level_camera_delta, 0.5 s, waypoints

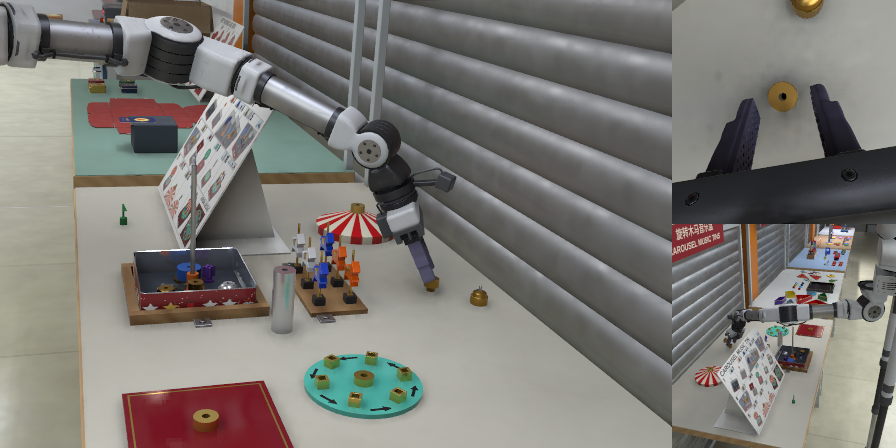R 182 472 1225, 45 89 -4, -8 0 -100, 42. Base. Camera 509, 2 31 95, 100 -7 0

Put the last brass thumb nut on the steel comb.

R507513500500500501500 B500500500
